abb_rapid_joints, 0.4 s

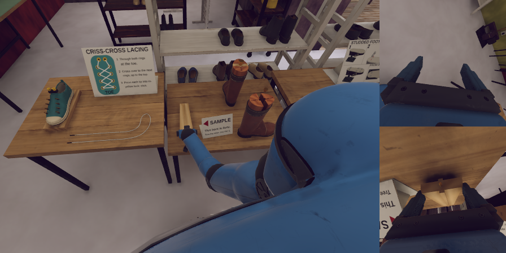R joints 8 15 55 -20 -35 31, 619 -339 47, 56 -28 -78, 45 89 0, 92. L joints 74 -3 120 0 -82 -142, 200 646 268, 15 55 -82, 90 27 35, 94. Torso joints 738. Base. Head -32 54. Camera 93 -38 954, 50 -31 -81, -52 -85 0
T_ROB_R: MoveAbsJ [8.4,15.5,55.1,-19.7,-35.1,30.9], vmax, fine, tool0;
T_ROB_R: g_MoveTo 91.6;
T_ROB_L: MoveAbsJ [74.4,-2.8,120.2,-0.2,-82.3,-142.3], vmax, fine, tool0;
T_ROB_L: g_MoveTo 94.0;
Set_torso [738.0];
Set_base [0.0,0.0,0.0];
Set_head [-31.6,54.4];

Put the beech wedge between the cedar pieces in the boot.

T_ROB_R: MoveAbsJ [10.7,20.1,66.2,-5.2,-63.6,20.8], vmax, fine, tool0;
T_ROB_R: g_MoveTo 81.8;
Set_base [0.1,-0.2,0.0];
